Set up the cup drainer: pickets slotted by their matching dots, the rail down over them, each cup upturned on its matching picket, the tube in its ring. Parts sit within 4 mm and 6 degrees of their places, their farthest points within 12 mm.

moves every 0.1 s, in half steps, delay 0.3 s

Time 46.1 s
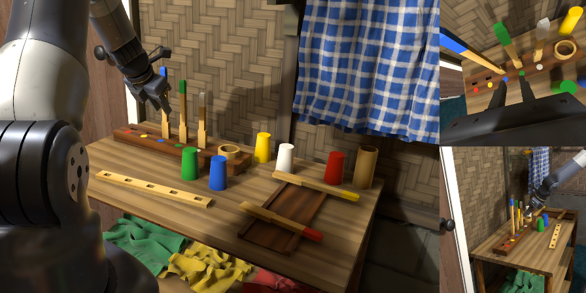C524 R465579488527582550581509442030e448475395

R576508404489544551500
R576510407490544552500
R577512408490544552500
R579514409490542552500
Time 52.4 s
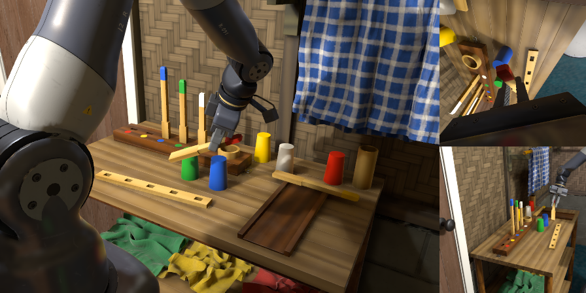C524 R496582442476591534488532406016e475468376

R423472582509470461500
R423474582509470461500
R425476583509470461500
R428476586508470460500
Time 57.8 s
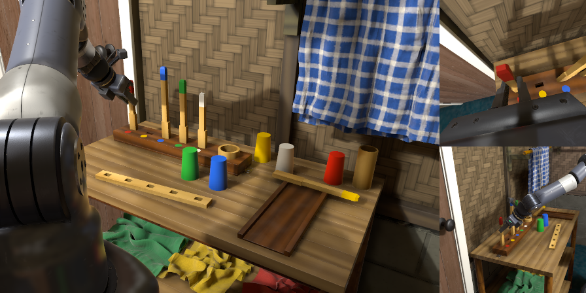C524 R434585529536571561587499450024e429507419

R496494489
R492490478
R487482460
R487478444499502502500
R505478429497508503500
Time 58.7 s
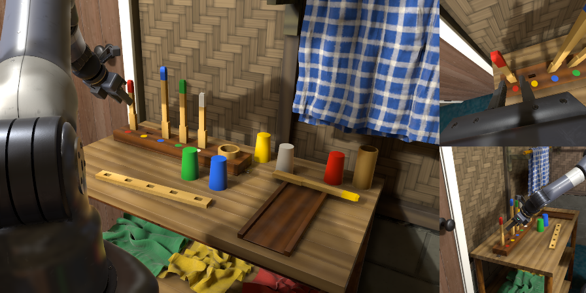C524 R432581518537571560586500448030e428496412

R587504403478548529540
R589506407477552533540
R589506410479552534539
R589508413482552537500
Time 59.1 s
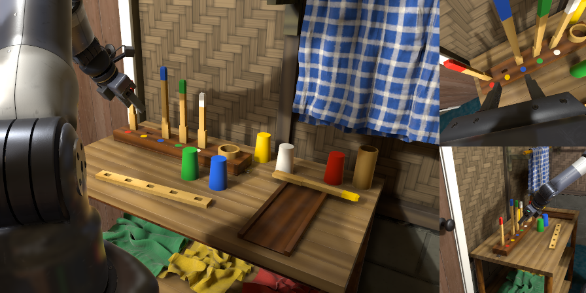C524 R445580497539580545572503431056e434484404

R588510417483550538500
R587510422485546540500
R587510424489546541500
R590510427494544542500
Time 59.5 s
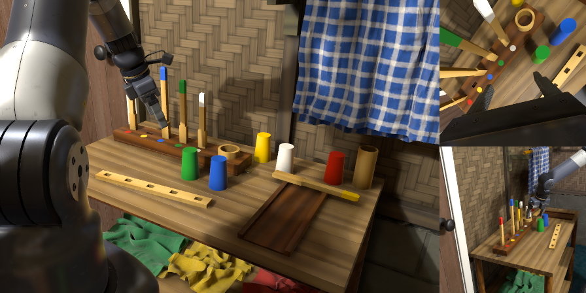C524 R465582478528594518539506408092e447477398

R591510433495542543500
R591510435498542543500
R591512438502540544500
R594514441507538545500
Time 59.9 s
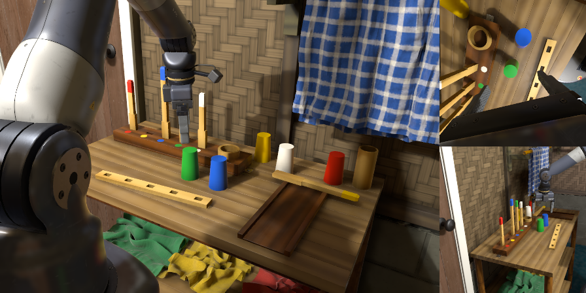C524 R484585461502600505503505400104e463475394

R595514446511536543500
R597514453515536541500
R599516457518536541500
R602518463520532538500
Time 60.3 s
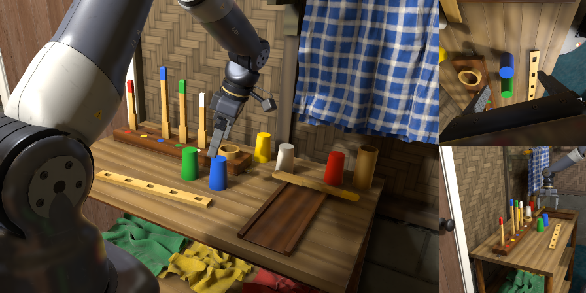C524 R504587448471595511471502404104e482478388

R604522467521530534500
R599526476521524525500
R592528484516518519500
R579530496511512512500
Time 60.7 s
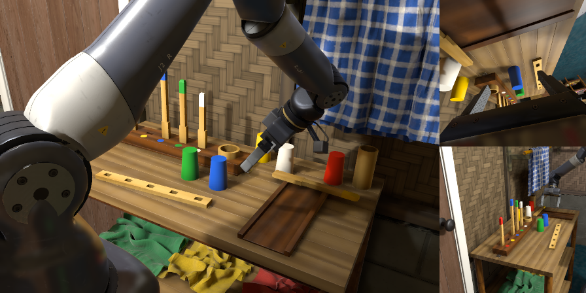C524 R525591438449579533446501416104e504489381

R567532507508508506500
R553532518505506504500
R540530521
R523522519
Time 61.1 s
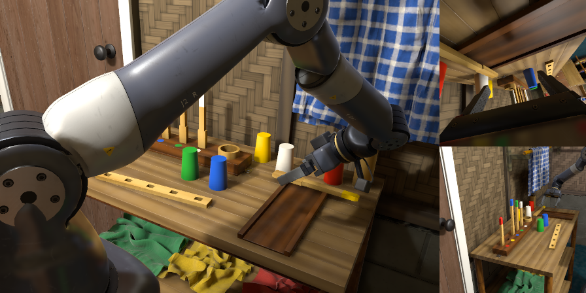C524 R546597435444566550434501424104e520506376

R511512515501500498500
R504504508
hold
hold
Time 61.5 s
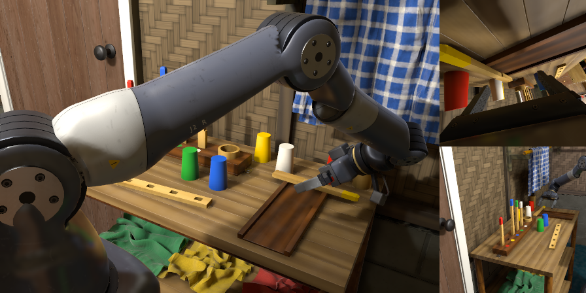C524 R555604439443563553433501426104e525520378

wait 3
R498500499
hold
R499498502
hold
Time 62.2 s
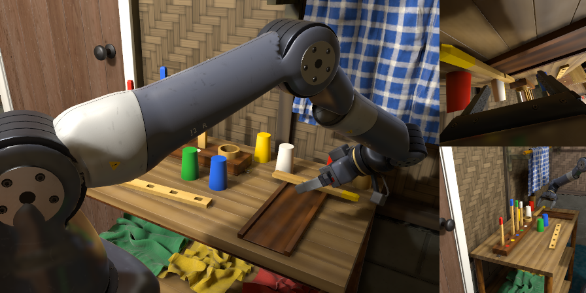C524 R556605440444564553433502426104e525521378

R498498499
R497500497
R497508497
R498516499502500501500
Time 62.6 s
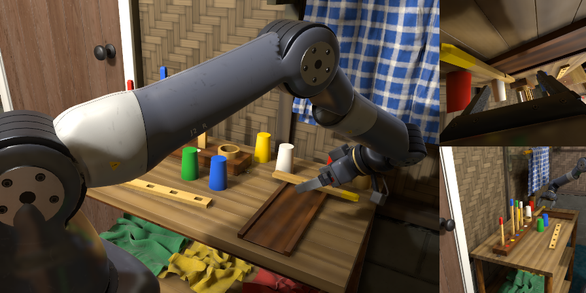C524 R556605441444564553433502426104e525521378

R498524499
R498526499
R497520500
R498512499
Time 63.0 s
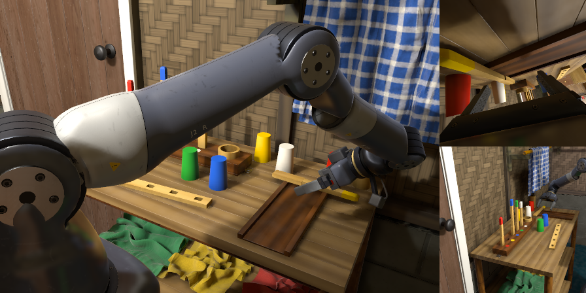C524 R556607440444563553433502426104e526523378

R498506499
hold
hold
R498498499500500500460
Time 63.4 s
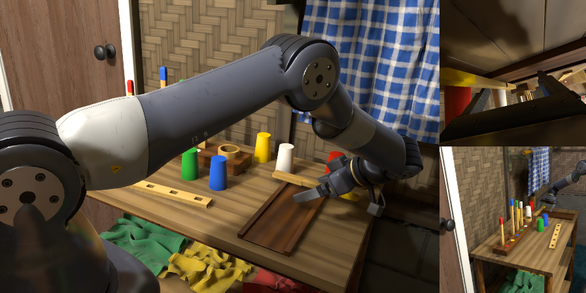C524 R556611440443563553433502426104e527526379

R498498499500500500460
R498498499500500500460
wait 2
R498498499500500500460
R498498499500500500460
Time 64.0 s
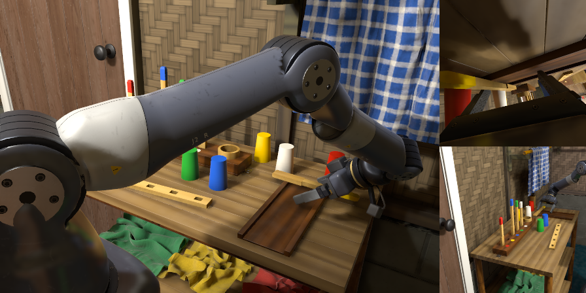C524 R556612440443563553433502426102e527527379

R498498499500500500460
R497498497500500500460
R497498497500500500460
R498498499500500500460
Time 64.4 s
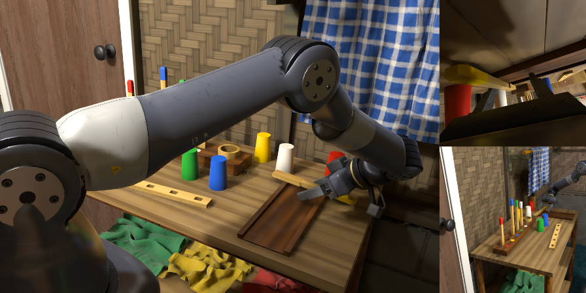C524 R556612440443563553432502426066e527527379

R500498500500500500464
hold
hold
hold
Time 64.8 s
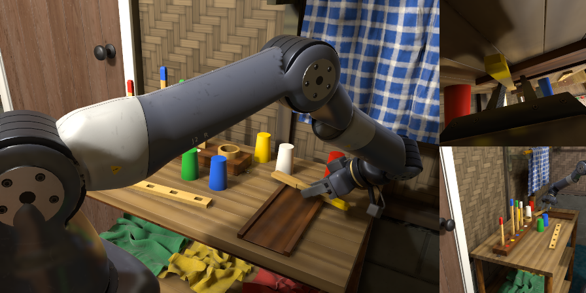C524 R556612440443563553432501426030e527527379

hold
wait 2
R497490495
R494478492
R489458491
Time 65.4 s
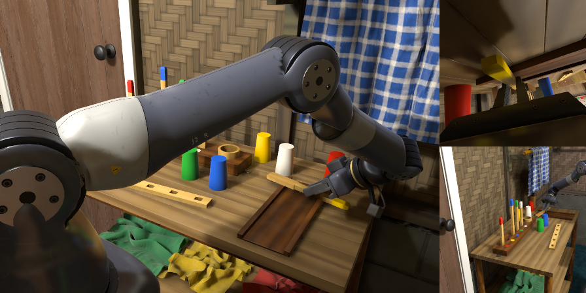C524 R556612440443563553432501426016e527527379

R480444493
R459432505
R441430521
R426432532
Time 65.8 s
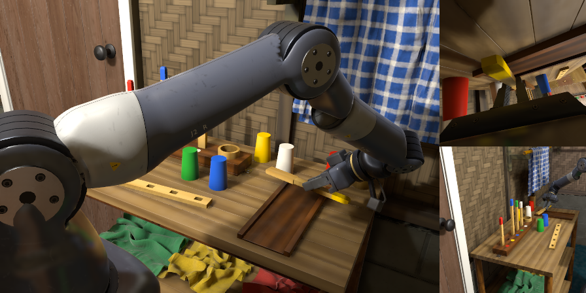C524 R554606439443563553432502426016e526522378

R414436540
R408442548500496497500
R402450551502492491500
R401460552504484480500
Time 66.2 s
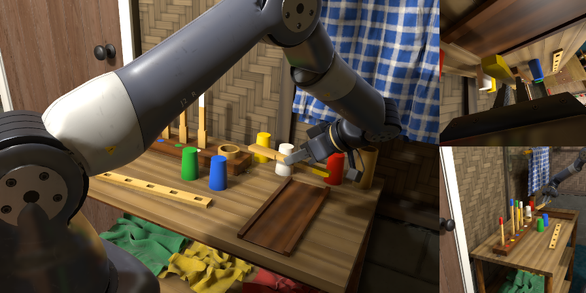C524 R541591445444563553432502426016e517505379

R401468552506474465500
R402476551507464454500
R402480551510456445500
R402484554509454440500
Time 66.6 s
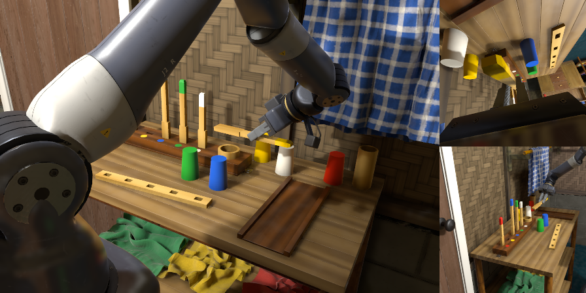C524 R520582456447569549440510421016e503490384

R404488555509454440500
R405490556511454441500
R405488556509452440500
R407486558509454440500
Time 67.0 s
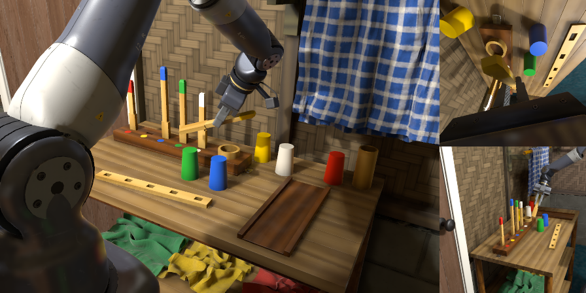C524 R498578468465585539478533408016e483479389

R406486562511454441500
R410482563511454441500
R412478567509452440500
R417474571509454442500
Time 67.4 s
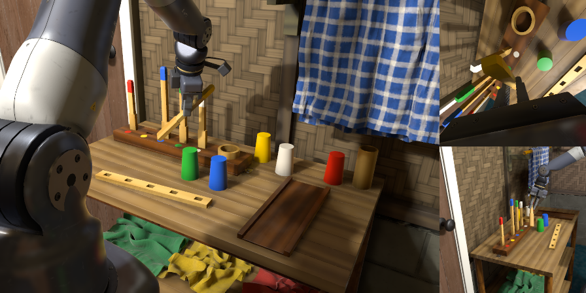C524 R478576482493593537529537412016e464474392

R424474572510456445500
R434476572509464452500
R444482573507472461500
R463498566505480475500
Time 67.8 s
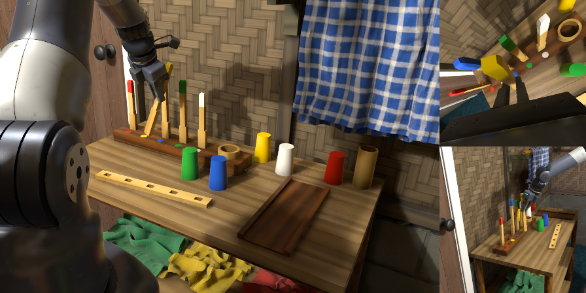C524 R458571498519587545571520432016e448477397

R481514557504488485500
R494526545502492491500
R501532533501496496500
R505524519
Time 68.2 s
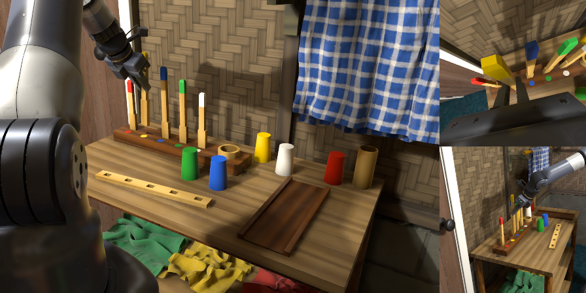C524 R448570513531579553585502448016e439485405

R505514510
R503506503
hold
hold
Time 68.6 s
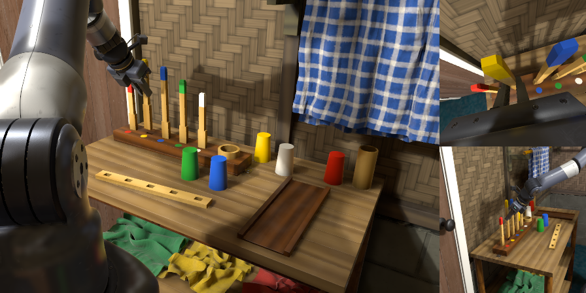C524 R447576520532578554587500450016e437493412

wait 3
R504496495
hold
hold
R500498497
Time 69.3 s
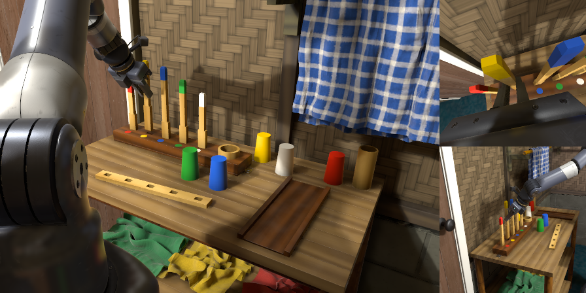C524 R448576521532578554587500450016e438494413

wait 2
R500502497
R500506497501500498500
R500510497
R500514497
R501520498
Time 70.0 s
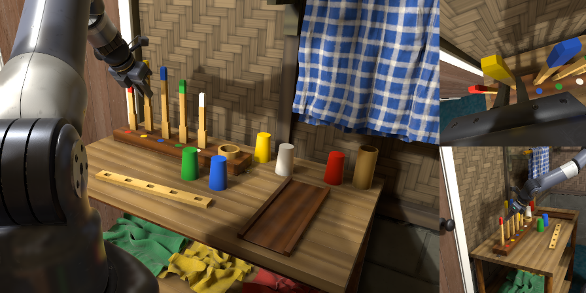C524 R448577520532578554587500450016e438494413

R501522498
R500526497
R500532497
R501530498
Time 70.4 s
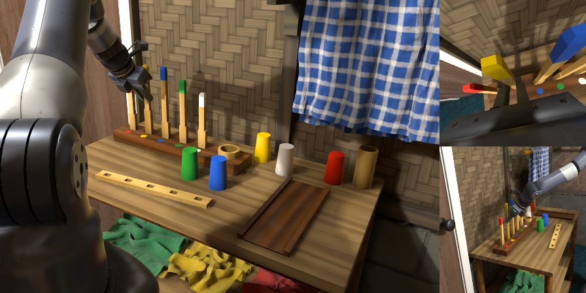C524 R448580520532577555587499450016e437496414

R501522498
R501514498499500502500
hold
hold
